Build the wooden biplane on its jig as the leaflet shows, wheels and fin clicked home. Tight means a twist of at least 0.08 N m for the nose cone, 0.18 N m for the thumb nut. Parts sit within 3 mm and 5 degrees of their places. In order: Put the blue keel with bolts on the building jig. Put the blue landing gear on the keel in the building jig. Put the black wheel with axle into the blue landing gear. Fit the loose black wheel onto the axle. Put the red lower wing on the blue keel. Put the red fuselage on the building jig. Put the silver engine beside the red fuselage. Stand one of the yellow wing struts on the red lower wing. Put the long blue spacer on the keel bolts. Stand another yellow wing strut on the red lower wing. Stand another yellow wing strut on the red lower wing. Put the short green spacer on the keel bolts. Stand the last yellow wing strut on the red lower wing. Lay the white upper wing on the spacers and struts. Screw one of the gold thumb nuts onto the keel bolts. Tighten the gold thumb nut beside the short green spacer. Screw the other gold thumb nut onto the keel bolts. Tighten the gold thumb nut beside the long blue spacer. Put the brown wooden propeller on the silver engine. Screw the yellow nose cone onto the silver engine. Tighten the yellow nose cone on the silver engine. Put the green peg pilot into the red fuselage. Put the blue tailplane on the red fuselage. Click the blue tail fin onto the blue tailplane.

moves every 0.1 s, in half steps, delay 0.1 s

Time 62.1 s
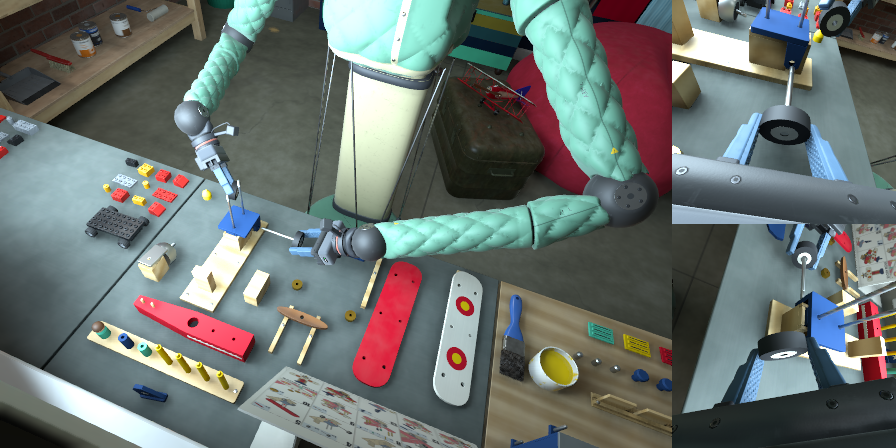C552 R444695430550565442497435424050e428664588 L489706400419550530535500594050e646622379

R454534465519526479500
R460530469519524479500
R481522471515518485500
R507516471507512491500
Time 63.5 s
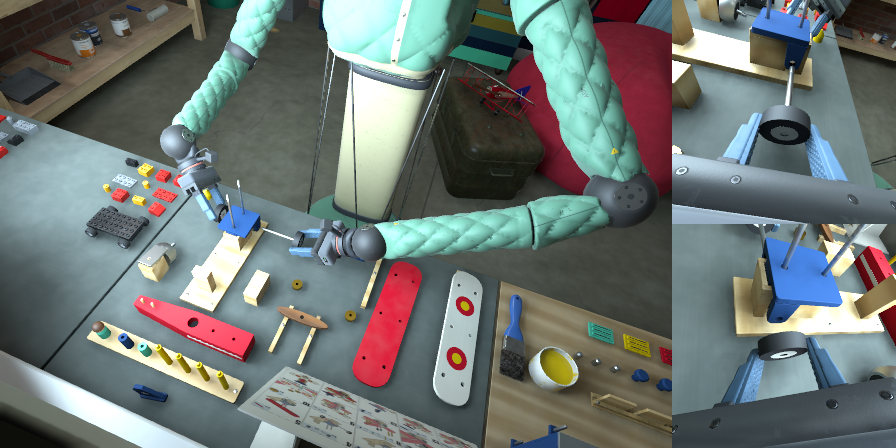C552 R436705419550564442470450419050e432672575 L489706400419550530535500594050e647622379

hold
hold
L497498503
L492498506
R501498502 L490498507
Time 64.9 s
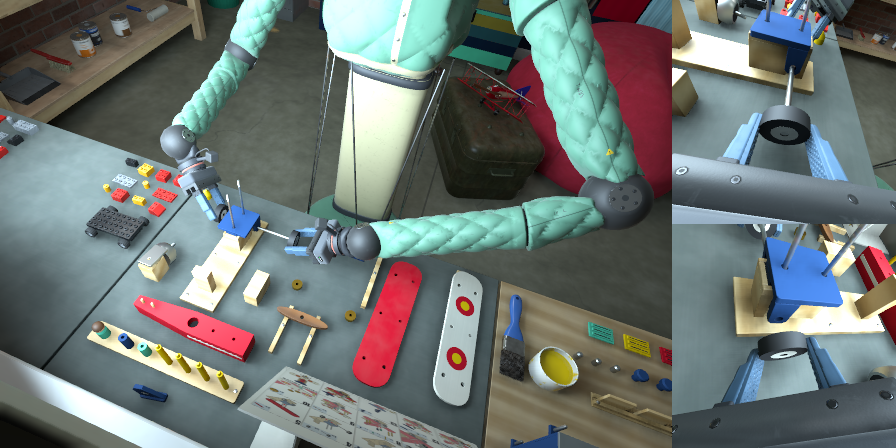C552 R437705419550564442470450419050e432672575 L485706401419550530535500594050e642622377

L455498517
L458496518
L461496517
L471496513
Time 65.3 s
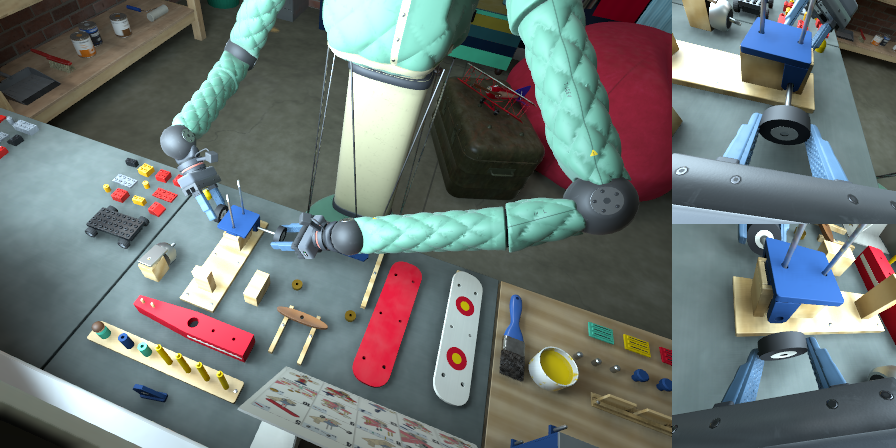C552 R436705418550564442470450419050e432672575 L476706405419550531535500594050e631620372

L481496511
L488496507
L488496507
hold
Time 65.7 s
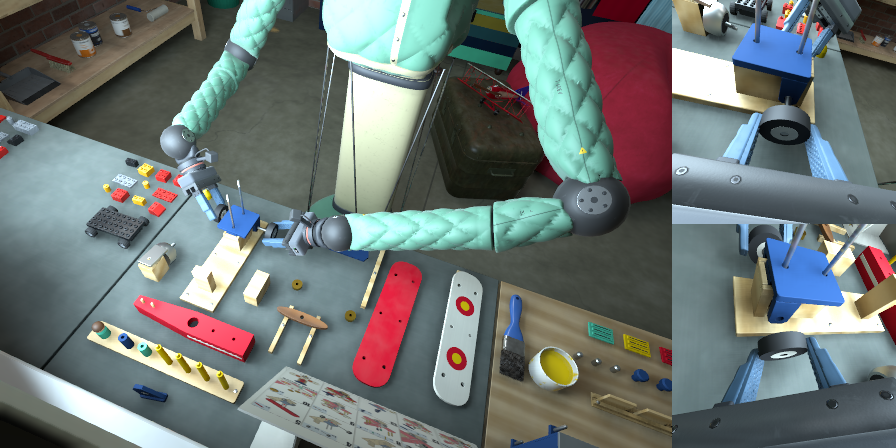C552 R436705419550564442470450419050e432672575 L471706407419550531535500594050e623617369

hold
hold
L489496509
L475496513
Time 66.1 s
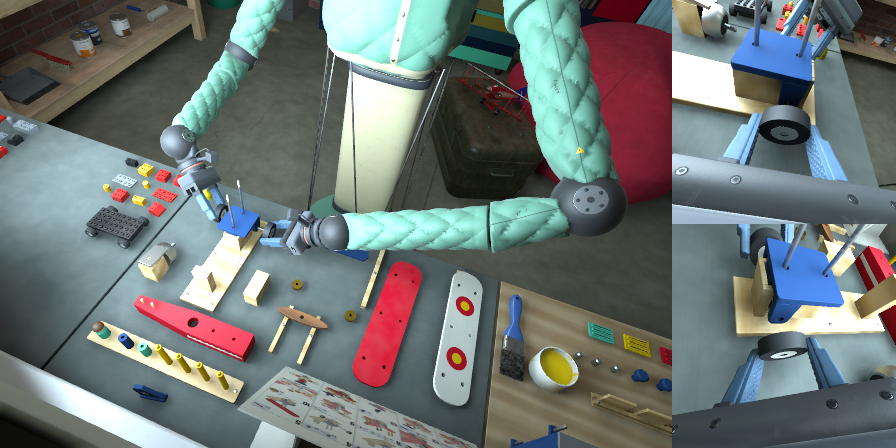C552 R436705419550564442470450419050e432672575 L470706407419550531535500594050e622617368

L471496513
L480496509
L491496508
hold
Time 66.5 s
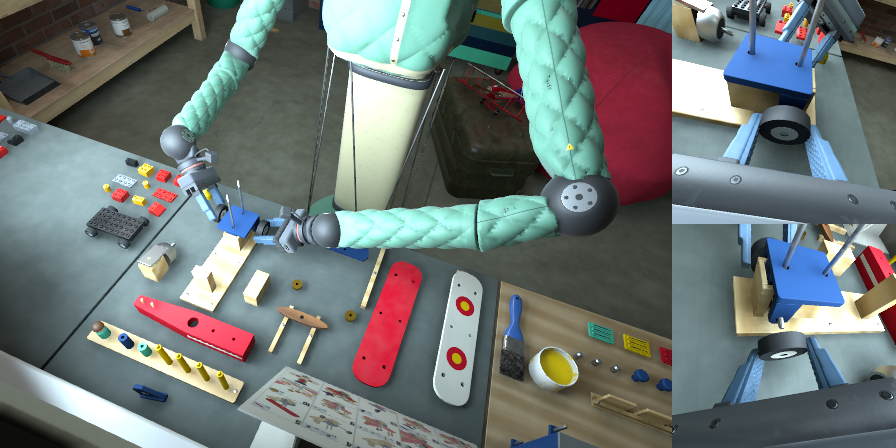C552 R436705419550564442470450419050e432672575 L465706409419550531535500594050e614613365

hold
R508496499
R511498495502498499500
R513498494
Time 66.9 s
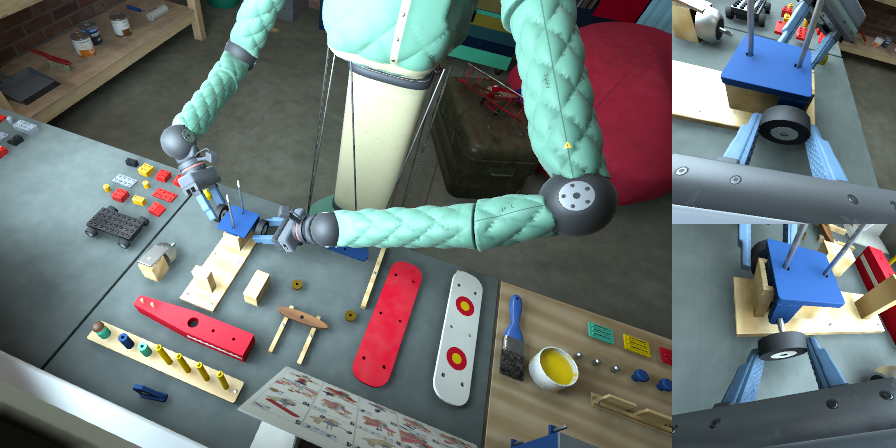C552 R437705418550564442470450419050e432672575 L464706409419550531535500594050e613612365

R511496495
R512496497
R512496497
hold
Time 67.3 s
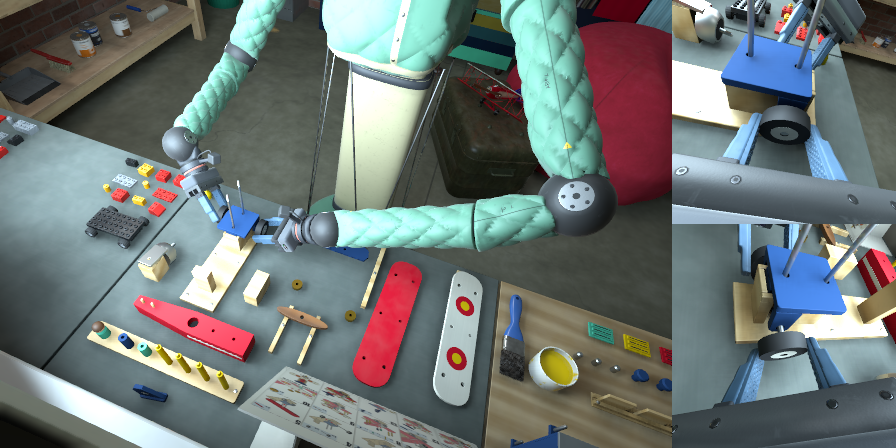C552 R439705417550565443470451418050e432673574 L464706409419550531535500594050e613612365

hold
hold
R506498499
R513498499
R516498497
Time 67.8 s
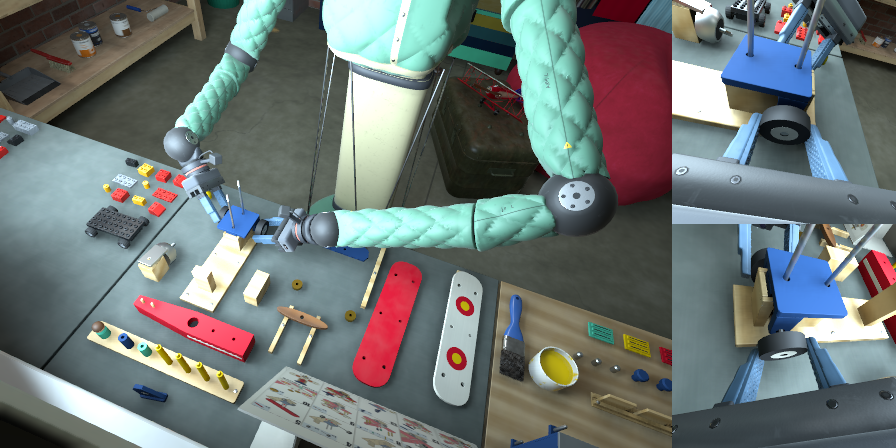C552 R440705417550564443470451418050e433673573 L464706409419550531535500594050e613612365

R514496498
R513496499 L497496503
R508498499 L495496504
R510498498 L493496505
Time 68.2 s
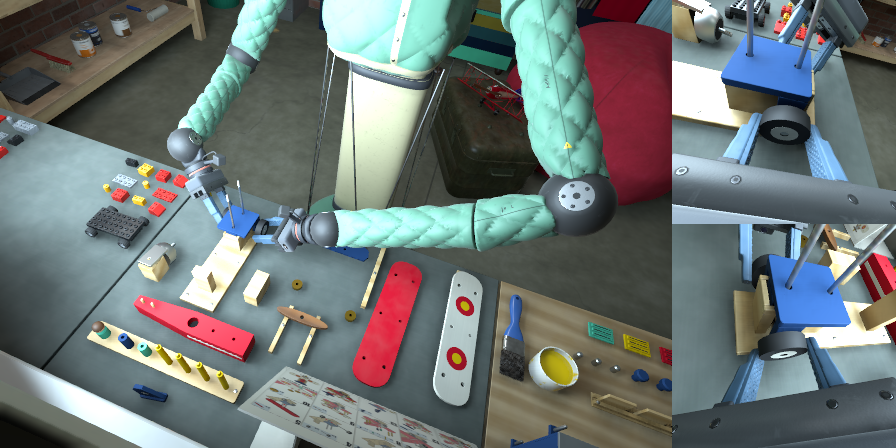C552 R442705416550565443470451418050e434674573 L464706409419550531535500594050e613612365

R510498498 L491496504
hold
L492496506
R513498499 L492496506498498501500
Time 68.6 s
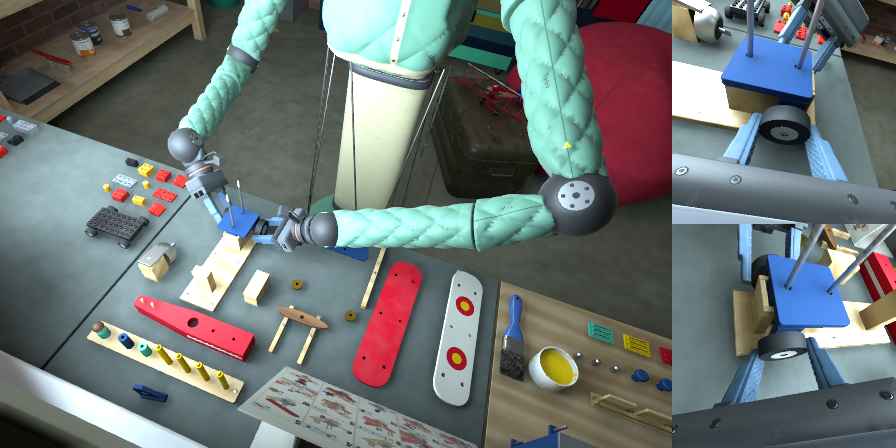C552 R442705416550565442470451418050e434674573 L464706409419550531536500593050e612612364

hold
R511498500
hold
hold
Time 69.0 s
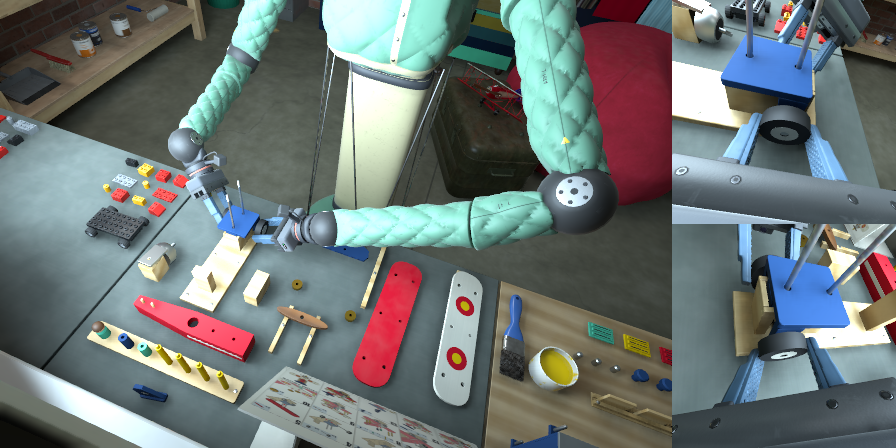C552 R442705416550565442470451418050e434674573 L464706409419550530535500594050e609608363

R505498502 L495496504
R499498503 L499496503
R497498503 L503496501
L506496499
hold
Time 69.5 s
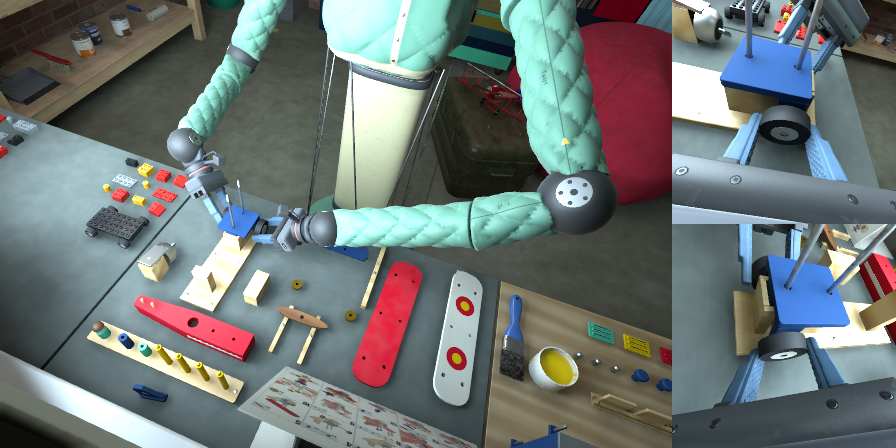C552 R442705416551564443470451418050e433674573 L464706409419550530536501593050e610609363

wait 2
R499498503 L504496500
R501498502 L503496501
R503498501
hold
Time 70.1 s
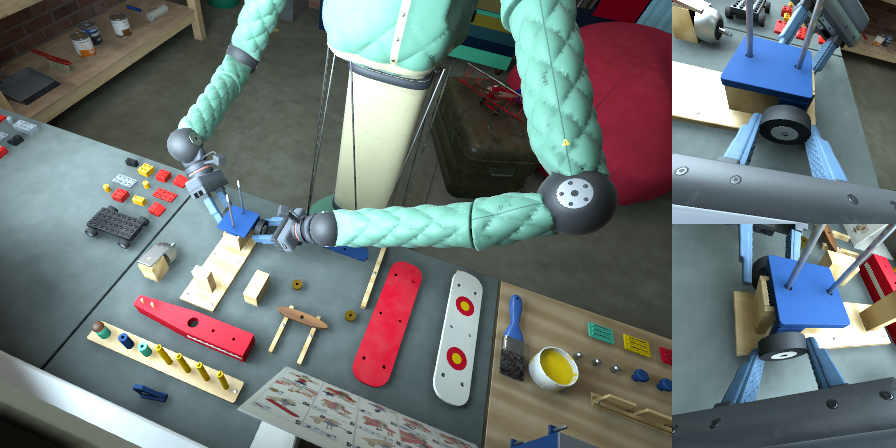C552 R442705416551564442470451418049e434674573 L464706409419550530535500594050e611610363

hold
L501496502
R501498502500500500511 L501496502500500500518
hold
hold
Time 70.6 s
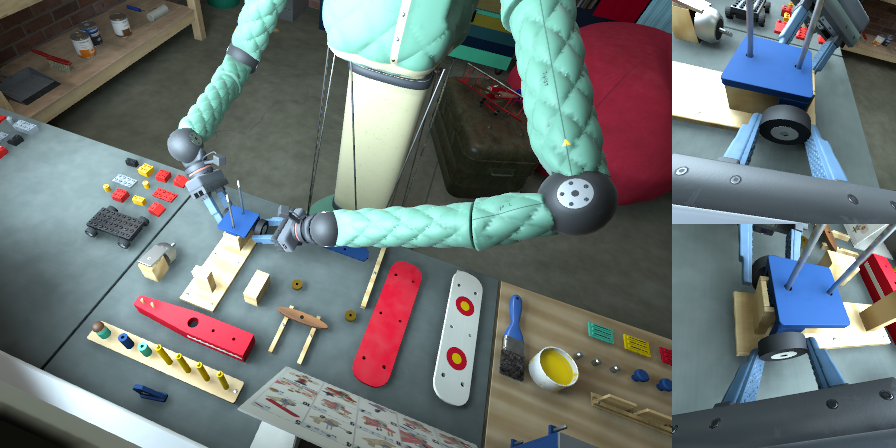C552 R442705416551564442470451419049e434674573 L464706409419550531535500593050e611611364

hold
R499496503 L506496504
R480486509501500502500 L533492495
R461468517500498504500 L566488486
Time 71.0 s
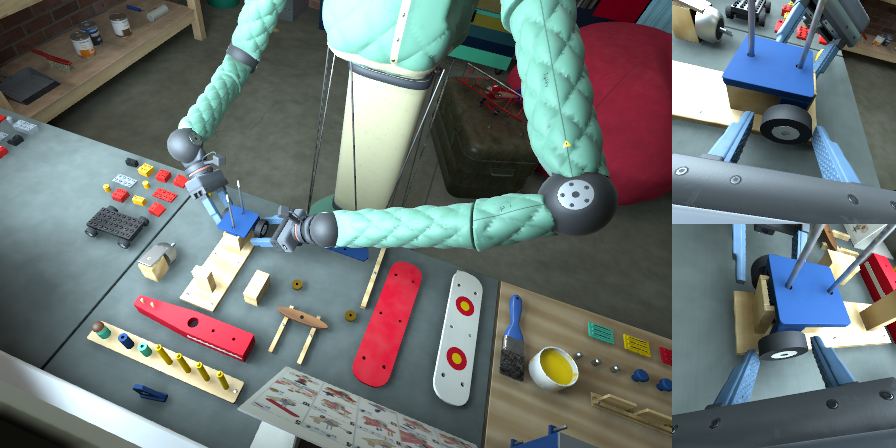C552 R442705416551564442470451418060e434674573 L464706409419550531535500594068e612611364

R469432514500494511500 L597476488
R489402509500490515500 L608460497e625496531
R499386503499488518500e441478475 L610450498e622482530
R499384503501486517500e440478467 L609452500e627488541
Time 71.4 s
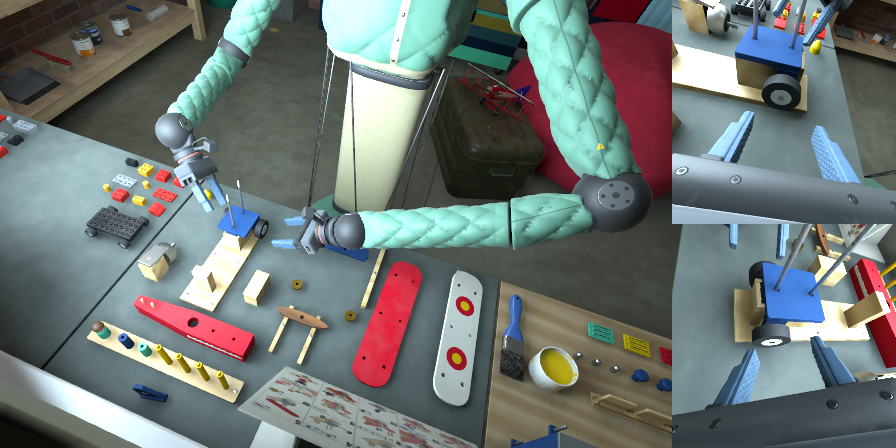C552 R436693419548568444476449417060e425669574 L481702406419550530535500594068e634612369

R498384501501486517500e435476461 L609452500e632492552
R502386499501488517500 L607452501
R511386495501486517500 L612452501
R523392488501486517500 L609452500
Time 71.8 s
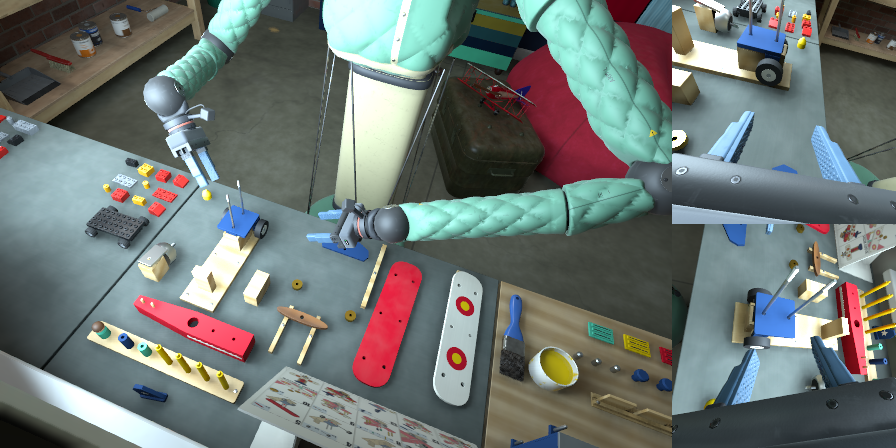C552 R436670419544574449490447416060e412663569 L504692405419550530535500594068e659607377

R546410471502482519500 L611452500
R568436455502482521500 L611452500
R584464442502482519500 L613452499
R591486439501484517500 L608452499
